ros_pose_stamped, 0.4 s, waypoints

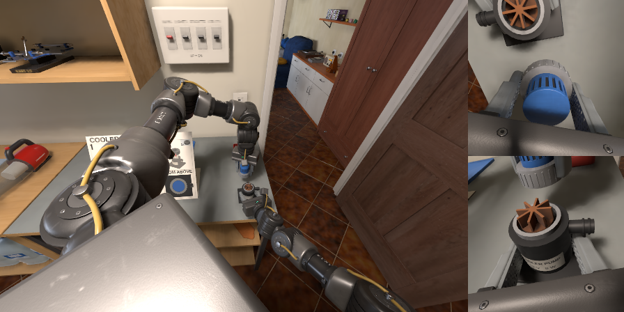R 474 342 23, 41 83 -37, 90 -45 0, 57. L 522 412 79, -1 -1 -100, -43 90 0, 57. Base. Head 46 42. Camera 109 61 665, 52 53 -67, 71 -70 0
right_pose: {position: {x: 0.4744, y: 0.3417, z: 0.0228}, orientation: {x: -0.705, y: -0.435, z: -0.476, w: 0.297}}
right_gripper: {position: 0.0567}
left_pose: {position: {x: 0.5221, y: 0.4121, z: 0.0790}, orientation: {x: 0.222, y: -0.975, z: 0.002, w: 0.005}}
left_gripper: {position: 0.0566}
base: {forward: 0.0000, left: 0.0000, turn_left: 0.000}
head: {pan: 0.796, tilt: 0.737}

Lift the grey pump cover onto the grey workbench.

right_pose: {position: {x: 0.4746, y: 0.3420, z: 0.0226}, orientation: {x: -0.705, y: -0.435, z: -0.474, w: 0.297}}
right_gripper: {position: 0.0472}
left_pose: {position: {x: 0.5419, y: 0.4439, z: 0.0226}, orientation: {x: 0.261, y: -0.965, z: -0.001, w: 0.002}}
left_gripper: {position: 0.0469}
head: {pan: 0.794, tilt: 0.737}
